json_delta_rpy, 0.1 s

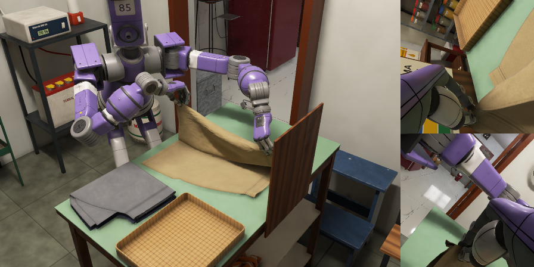R 316 140 1003, -4 38 -92, -37 85 37, 0, tips 15 36 125, 21 50 126, 8 51 127, -13 47 121. L 697 335 938, 29 38 -88, -69 72 9, 0, tips 17 -40 125, 22 -55 127, 2 -50 127, -12 -47 122. Base. Camera 1665 -358 1766, -77 33 -54, 41 91 -2

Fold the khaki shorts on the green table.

{"right": {"position": {"x": 3.8, "y": -7.4, "z": -6.1}, "rotation": {"roll": 0.5, "pitch": 0.8, "yaw": -0.1}}, "left": {"position": {"x": 2.0, "y": -5.3, "z": -4.8}, "rotation": {"roll": 0.6, "pitch": 0.1, "yaw": 0.4}}}
